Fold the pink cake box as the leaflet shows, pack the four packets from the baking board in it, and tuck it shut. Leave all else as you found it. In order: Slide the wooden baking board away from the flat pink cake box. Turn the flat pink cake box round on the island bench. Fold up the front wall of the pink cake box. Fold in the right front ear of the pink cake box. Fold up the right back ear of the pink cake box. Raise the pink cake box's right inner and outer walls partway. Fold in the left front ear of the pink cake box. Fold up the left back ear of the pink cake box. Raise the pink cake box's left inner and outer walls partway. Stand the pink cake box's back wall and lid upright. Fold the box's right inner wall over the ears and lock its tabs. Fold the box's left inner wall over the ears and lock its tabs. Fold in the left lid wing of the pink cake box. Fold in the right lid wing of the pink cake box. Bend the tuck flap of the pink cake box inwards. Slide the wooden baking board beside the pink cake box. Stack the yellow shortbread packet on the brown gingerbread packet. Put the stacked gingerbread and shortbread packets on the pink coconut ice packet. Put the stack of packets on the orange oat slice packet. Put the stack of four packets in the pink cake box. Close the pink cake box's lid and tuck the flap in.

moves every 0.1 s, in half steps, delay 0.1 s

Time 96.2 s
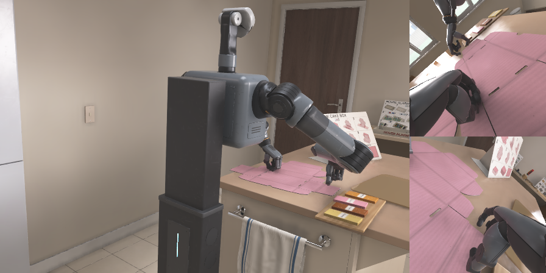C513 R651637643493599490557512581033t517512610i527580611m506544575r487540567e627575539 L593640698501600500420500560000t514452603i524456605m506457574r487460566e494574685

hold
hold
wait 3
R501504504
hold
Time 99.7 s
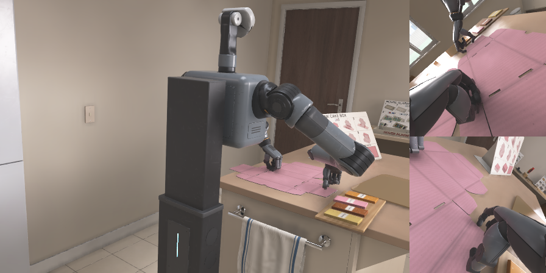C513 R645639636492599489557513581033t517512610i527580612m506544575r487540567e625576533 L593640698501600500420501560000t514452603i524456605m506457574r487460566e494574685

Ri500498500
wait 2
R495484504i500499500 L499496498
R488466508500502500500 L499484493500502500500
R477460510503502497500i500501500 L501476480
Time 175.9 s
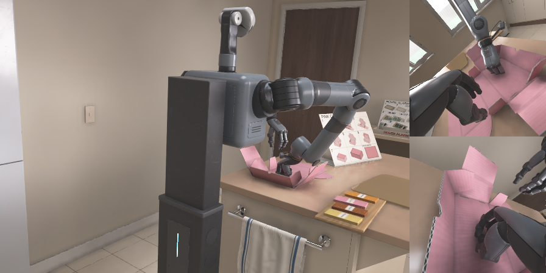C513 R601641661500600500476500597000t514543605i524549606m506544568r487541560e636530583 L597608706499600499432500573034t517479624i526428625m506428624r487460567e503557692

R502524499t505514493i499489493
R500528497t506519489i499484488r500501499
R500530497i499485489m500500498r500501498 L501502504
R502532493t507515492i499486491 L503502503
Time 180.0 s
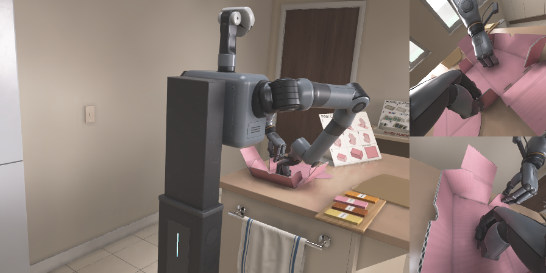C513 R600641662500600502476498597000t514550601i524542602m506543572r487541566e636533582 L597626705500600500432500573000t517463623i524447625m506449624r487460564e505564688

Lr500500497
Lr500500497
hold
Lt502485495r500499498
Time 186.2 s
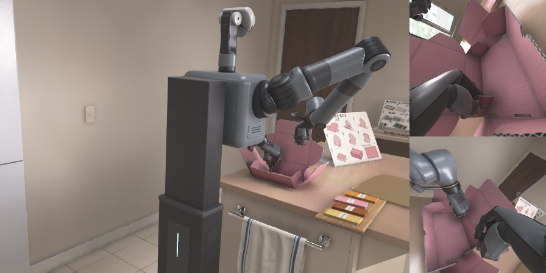C513 R614592643500600507504493600000t513548603i524545605m506543574r487541566e633496543 L590628684510590543402501520000t517461623i524448625m506450624r486457556e473591669

Re500498500
Rt500496501i500504501m500501500
R501502502t501505498i500496498m500500499r500500499
Rt501502503i500498502m500500503
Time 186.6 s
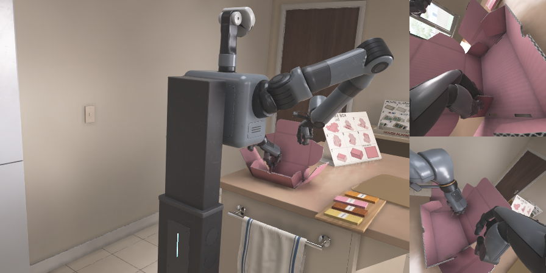C513 R614592643500600507505493600000t513539606i525554609m506544575r487541566e632496544 L589628685510590543402501520000t517461623i524447625m506450624r486457556e473591669

Rt501489512i501519516m500502519
Rt496465518i504544518m500523542
Rt498449511i504549509m500555544r500500501
Rt502458504m500553529
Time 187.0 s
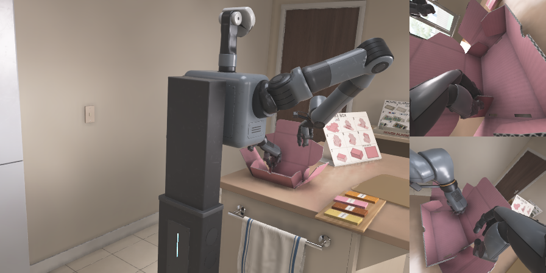C513 R614592643500600507505493600014t513529618i526573625m506547596r487541565e632496543 L590628684510590543402501520000t517461623i524447625m506450624r486457556e473591669

Rt505478499m500536508
Rt504492499i501505498m500517500
Rt502497499m500509499
hold
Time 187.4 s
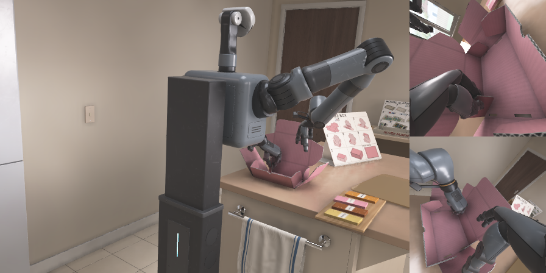C513 R614592643500600507505493600096t515488622i529605623m506603625r487541566e632496543 L590628684510590543402501520000t517461623i524447625m506450624r486457556e473591669

R506502498500502500500t501502501i500499501m500501500
R536508474501510504500m500499500
R568512447501520507500t501502501
R583516434501526510500
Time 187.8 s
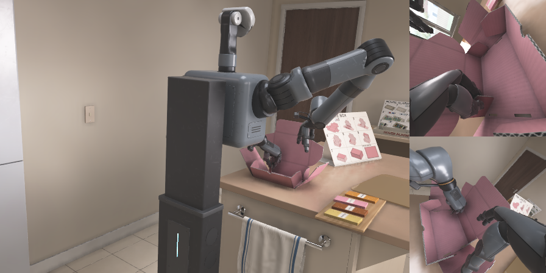C513 R619593639499600507510493599096t516489623i529605624m506606625r487541566e632500534 L589628685510590543402501520000t517461622i524447625m506450624r486457556e473591669

R583520431501528510500
R577524439499532511500e477546422
R568528447498534513500e480538443 L497514505
R549532462495534512500e490524474
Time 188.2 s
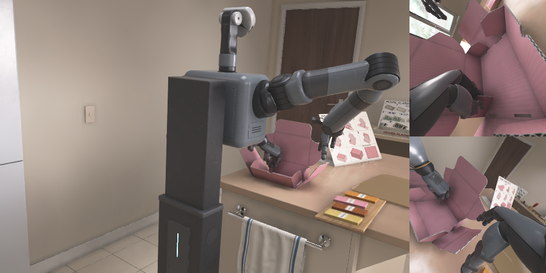C513 R634596625493599509529494595096t517489622i529605624m506605624r487541566e628508519 L590628685510590543402501520000t517461623i524447625m506450624r486457556e473591669

R528534478494536511500e502514496
R509534495494536508500e511512509
R495532507497536505500e516512518
R486530512498536504500e519514525 Lt506465481i498521489m500517490
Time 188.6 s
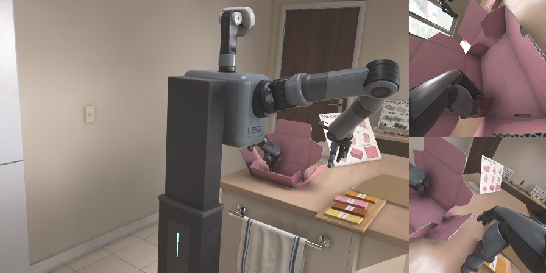C513 R641604619486599508557501582096t517489622i529605624m506605624r487541566e629512517 L590628685510590543402501520000t517461623i524447625m506450624r486457556e473591669

R483528514498538504500e522516531
R478528517497538503500
R473526521498536501500
R463522527500536497500
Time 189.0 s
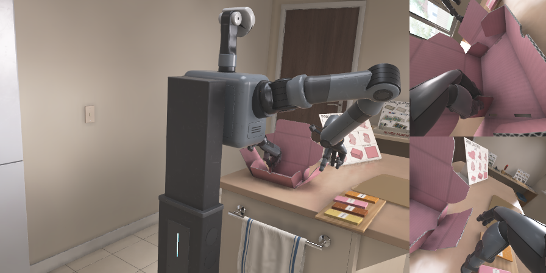C513 R637610622487599511578503563096t517489622i529605624m506605624r487541566e634516526 L589628685510590543402501520000t517461623i524448625m506450624r486457556e473591669

R452518531502536493500
R447514530503536492500
R449514526505534490500
R457520511507524481500e519540579
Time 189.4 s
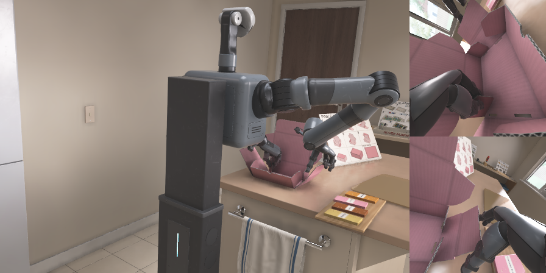C513 R628613627494599516590498543096t517489622i529605624m506605624r487541566e639521537 L589628685510590543402501520000t517461623i524448625m506450624r486457556e473591669

R469522498509514471500e510552566
R474522491511510467500e505572549 Le497500500
R474522488511510467500e496594541
R475524490511510467500i500499500e488604532
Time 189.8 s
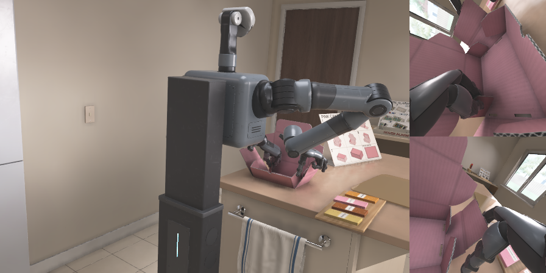C513 R620617628519595524593475528096t517489622i529605624m506605624r487541566e642538553 L589628685510590543402501520000t517461623i524448625m506450624r486457556e473591669

R473524494511510467500e481608524
R471520504508506472500e476596524
R471516515504500480500e477572522
R478508527504492489500
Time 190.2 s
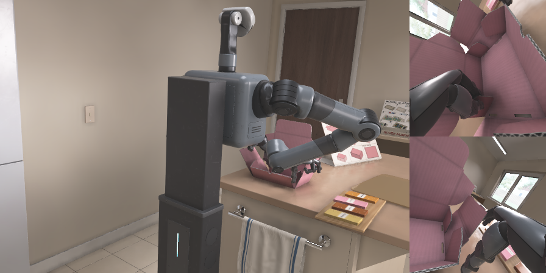C513 R615621627539588529587455520096t517489622i529604624m506605624r487541566e638555557 L589628685510590543402501520000t517461623i524448625m506450624r486457556e473591669

R486500533502484496500i500499501
R495492536500478500500t500502501i500496502m500498500
R502488536498472501500
R502488533502468499500t500503501
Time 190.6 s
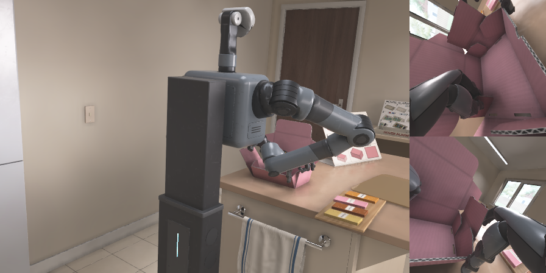C513 R611620634539585535582451530096t516489623i529602625m506604624r487541566e638555560 L589628685510590543402501520000t517461623i524448625m506450624r486457556e473591669

R497490530503466497500t500506502i500498501m500497501r500500498e512460495
R490494528502464499500r500500497e510460496
R485498529498464501500t501506502i500498500m500497501e510460494
R484500527494470508500t501507502i500497500m500496500r500500497
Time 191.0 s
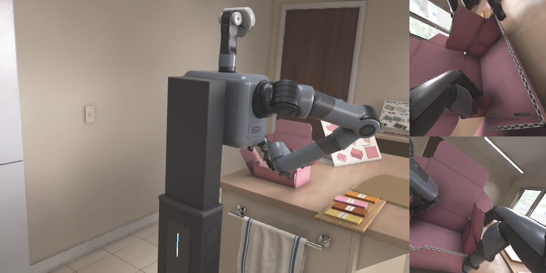C513 R610619640529585545570449550089t516494624i528598626m506601625r487541564e640547559 L589628685510590543402501520000t517461623i524447625m506450624r486457556e473591669

R487502525488478513500t501507502i500496500r500500497
R488504523482482519500t501507501m500497499
R491504523477486520500t501507501i500495500m500497500r500500497
R500508516474490522500t500508501i500495500m500496500
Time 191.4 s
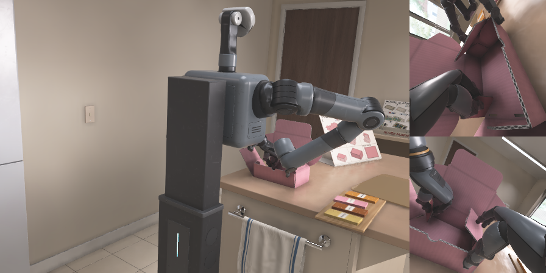C513 R607619645514591539566462565079t517500625i528595626m506597625r487541561e641540558 L589628685509590543402501520000t517461623i524447625m506450624r486457556e473590669

R508510509473492524500t500508501i500495500m500496500r500501497e503456497
R510504502470492523500t501508500i500496500m500496500
R508498501469490522500i500497500m500496500
R507492499469486519500r500501499
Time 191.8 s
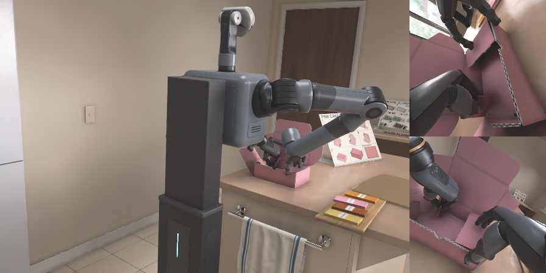C513 R607620646496598520566488575069t517507626i527589626m506596624r487542558e642530557 L589628685510590543402501520000t517461623i524447625m506450624r486457556e473590669

R507490496470484518500t500504500i500498500m500494501
R505494496481490511500i500499500r500501499
Rt500489498i501507499m500500501r500498510
Rm500501500
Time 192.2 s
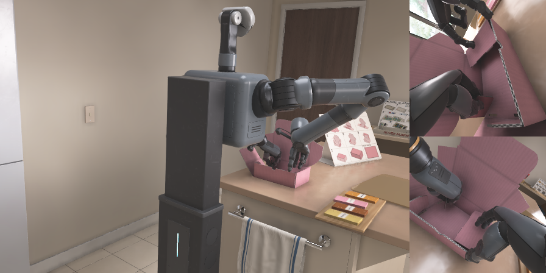C513 R607618645486599503559506581063t517511626i527587626m506593625r486542557e641523557 L589628685510590543402501520000t517461623i524447625m506450624r486457556e473590669

Rt500490498
Rm500501500
Rm500501500
R501502502500500500500 L501502502500500500500
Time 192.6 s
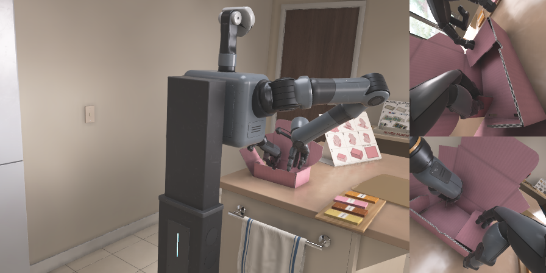C513 R607618645486599503559506581079t517499623i528594625m506594624r487540567e641523557 L589628685510590543402501520000t517461623i524447625m506450624r486457556e473590669

hold
hold
hold
hold
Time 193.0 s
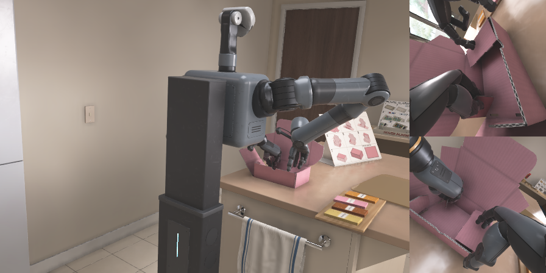C513 R607618645486599503559506581079t517499623i528595625m506594624r487540567e641523557 L589628685510589544402501520000t517461623i524448625m506450624r486457556e473590669

R503504500 L495512494497500503500t507468483i498520490m500515491
R502504499500502503500 L491518489497500505500t506474488i499516492m500512493
L492516491t505478491i499514494m500510495
Rm500501501 Lt504481493i499513495m500508496
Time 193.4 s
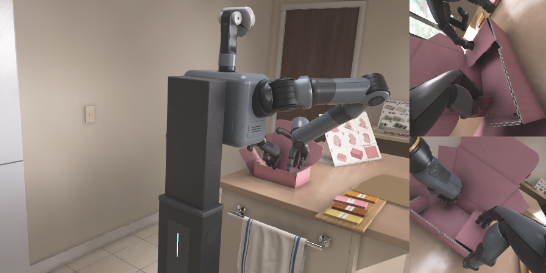C513 R607618645485599503559507581079t517499623i528595625m506595624r487540567e641523557 L589628684509590543402500520000t517462623i524448625m506450624r486457556e473590669

R503504500 L497512497t504482494i499511496m500507497
Lt504484494m500506497
Li499509496m500505498
Lt504485495
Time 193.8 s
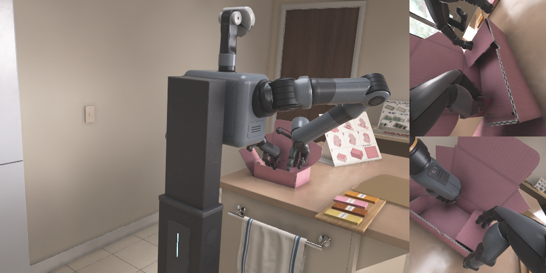C513 R607617644485599503559507581079t517499623i528595625m506595625r487540567e641523556 L588628684509590543402500520000t517463623i524448625m506450624r486457556e472590669

R506504500496492501500 Lt504486495i499508496
R510504499491480502500 Lm500504498
R513502499491470502500
R514502498494466500500 Lt504487496i499508497
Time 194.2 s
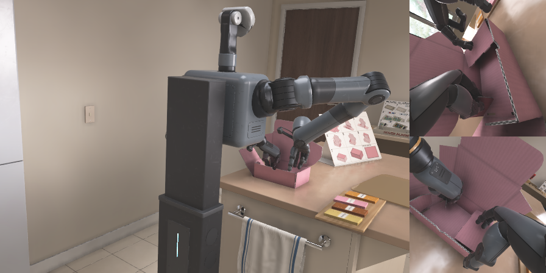C513 R608617644484599498550510586079t517499623i528595625m506594625r487540567e641520556 L588629684509590543402500520000t517463623i524448624m506450624r486457556e472590669

R516502497496466498500
R515502495497466497500
R513504494499466496500m500503500e495476504
R515506495500466494500e495480507
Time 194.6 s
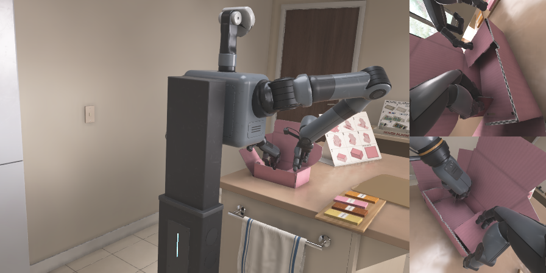C513 R611617643487599492526512596079t517499623i528595625m506594625r487540567e640515555 L588629684509590543402500520000t517464623i524448625m506450624r486457556e472590669

R513506497500466494500e499492498
R513504497500466494500e499498498
R513506499502466493500t500503500i500499500m500499500e500494500
R511508501503466492500t500508501i500497501m500497500r500500498
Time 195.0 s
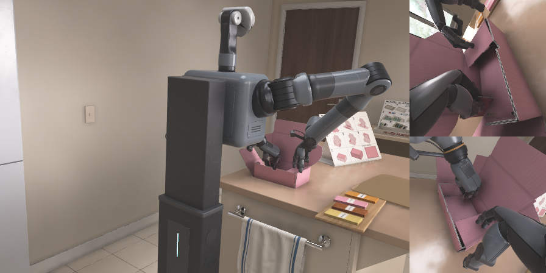C513 R613618642493599490504510599079t517499623i528595625m506595625r487540567e640514555 L588629684509590543402500520000t517464623i524448625m506450624r486457556e472590669

R510508502506466492500i500496501m500497500r500500497
R511510504509468495500t500507500i500496500m500496500r500500497
R510512505511468498500m500498500r500500497 Lt503487496i499507497m500504499
R508512506514468498500t500504500i500498500m500498501r500500497
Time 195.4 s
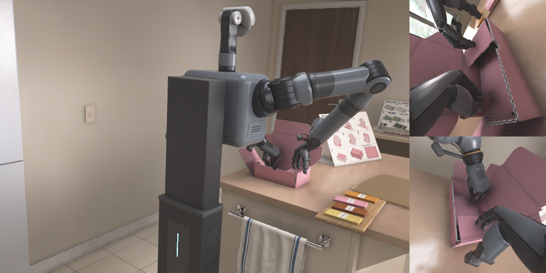C513 R616619643501600494479506598067t517507624i528591625m506590624r487540564e640512556 L588629684509590543402500520000t517464623i524448625m506450624r486457556e472590669

R507512505514468498500t500504500i500496500m500497501r500500497
R508512506514468498500t500504500i500496500m500497500r500500497
R507512508514470498500i500496500m500497500r500501498
R505512509516470500500t500504500i500496500m500497500r500501498
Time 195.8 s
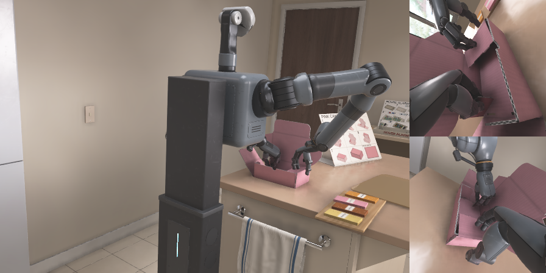C513 R617621645503600508453494588057t517512624i527586625m506585624r487540560e640515556 L588629684509590543402500520000t517464623i524448624m506450625r486457556e472590669

R505512509518470500500r500501499
R505514509518470503500t500504499i500496499m500497500r500501499
R505514509517470504500t500504499m500497500
R504512510517470504500t500504499i500496499m500496500
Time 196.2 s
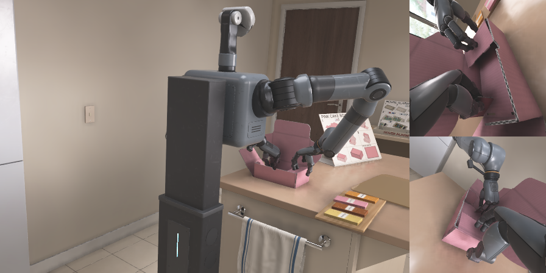C513 R618622647499598520437484576050t517515624i527582625m506582624r487542559e641519556 L588629684509590543402500520000t517464623i524448624m506450625r486457556e472590669

R501512510514474501500t500503500i500496500
R495512510511482491500t500503500m500497500
R492514507501492483500
R494514502489500475500t500502500i500498500
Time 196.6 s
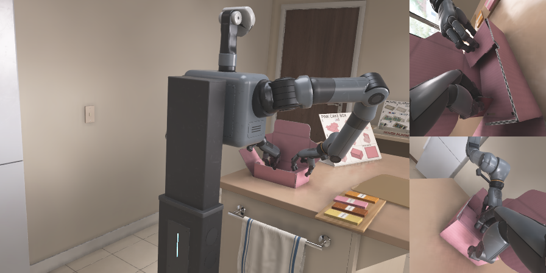C513 R618624649497595530423479560041t517520623i526579624m506578624r487542558e641522560 L588629684509590543402500520000t517464623i524448624m506450625r486457556e472590669

R496514501481506472500t500501500i500499500
R497514500478508472500i500499500
R500514500478508472500t500503500i500496500m500497500
R502512499476508473500
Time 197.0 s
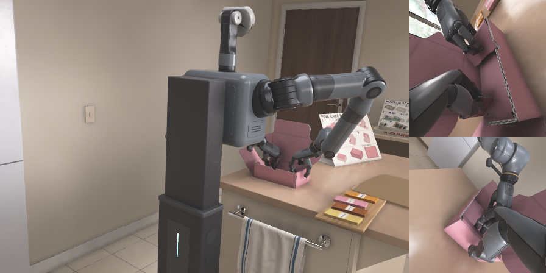C513 R617626649515597519423499563040t518521623i526578624m506577624r487542558e640517566 L588629684509590543402500520000t517464623i524448624m506450625r486457556e472590669

R504508499482508479500t500503500i500496500m500497500
R504504499t500503500i500496500m500497500
Rt500503500r500500499
Ri500496500m500497500
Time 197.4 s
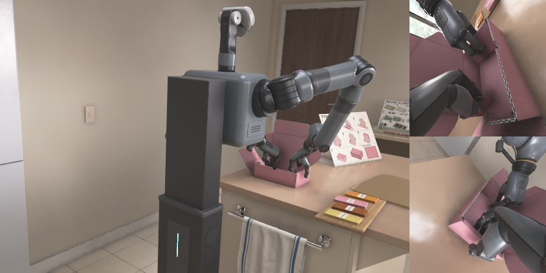C513 R618628649529595506427518566033t518524623i526575624m506574624r487542558e635509576 L588629684509590543402500520000t517464623i524448624m506450625r486457556e472590669

Rt500503500i500496500m500497500
Rm500497500
Rt500503500i500496500m500497500r500500501
R503502500t500503499i500496499m500496499r500499503
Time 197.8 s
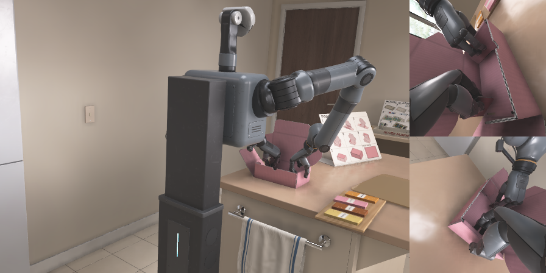C513 R618628648529595506427518566027t518528623i526572624m506571624r487542558e635509576 L588629684509590543402500520000t517463623i524448624m506450625r486457556e472590669

R506502498500498503500i500496499r500499504
R507502496501498504500t500502499i500496499r500499504
R509500495501500504500i500496500
R506500495502500506500m500497500
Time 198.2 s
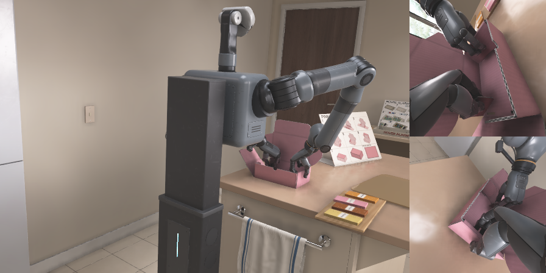C513 R619628648527596507426516566023t518531622i526571624m506570624r487541562e636509575 L588629684509590543402500520000t517463623i524448624m506450625r486457556e472590669

R506500498502498506500r500500501
R506500498502498506500
R504500499502498506500i500496499m500497499
R504500499501498507500t499501500
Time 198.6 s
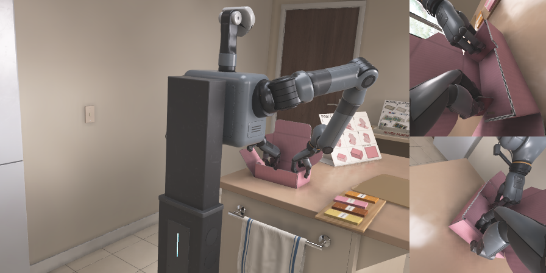C513 R619628647523597509425512565022t518531622i526570625m506569625r487541563e637511573 L588629684509590543402500520000t517463623i524448624m506450625r486457556e472590669

R503500500501498507500
R503498500501500507500
R504498502502500509500 Li500506498m500505497
R506500500502498509500
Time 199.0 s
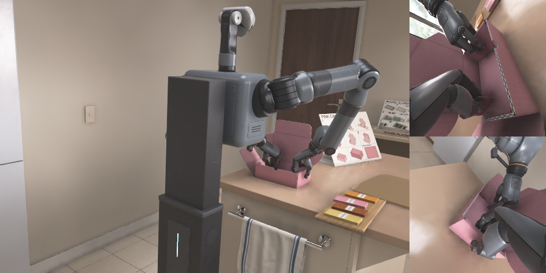C513 R619628647518598510424508565020t517532622i526569624m506568624r487541563e638512572 L588629683509590543402500520000t517463623i524448624m506450625r486457556e472590669

R504500499502498506500
R503500500501500504500
hold
hold
